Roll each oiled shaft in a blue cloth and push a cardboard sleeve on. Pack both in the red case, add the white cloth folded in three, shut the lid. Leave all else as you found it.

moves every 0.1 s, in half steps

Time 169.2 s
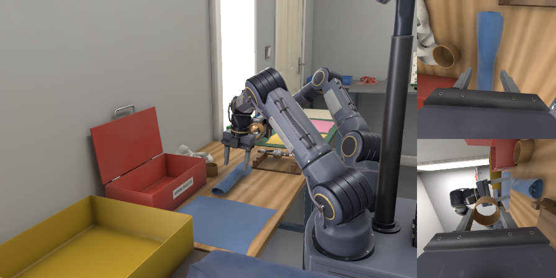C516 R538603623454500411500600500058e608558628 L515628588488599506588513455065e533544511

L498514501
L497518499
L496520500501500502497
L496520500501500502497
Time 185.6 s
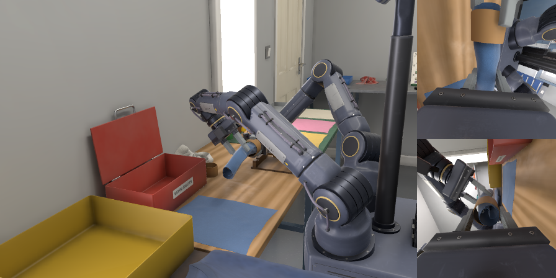C516 R531609587454500411500600500058e606549621 L522609566559576471567435466039e521555512

R494496485
R494496485
R495494487
R495496487
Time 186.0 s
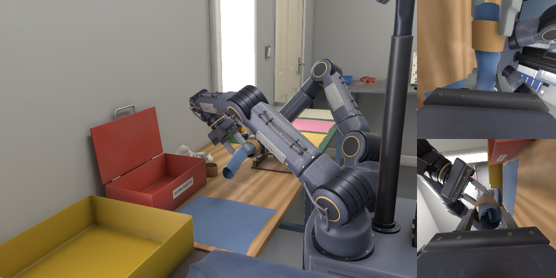C516 R529608584454500411500600500058e605549621 L522609566559576471567435466039e521555512

R495496487
R495496487
R493496486
R493496486
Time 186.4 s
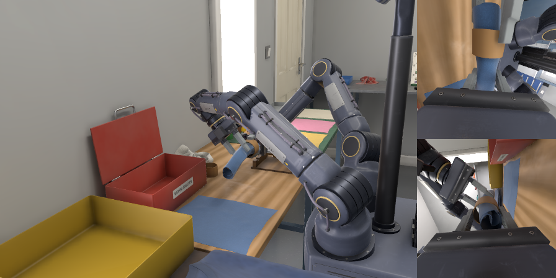C516 R528608582454500411500600500058e605549620 L522609566559576471567435466039e521555512

R494496485
R495496487
R495496487
R495498487
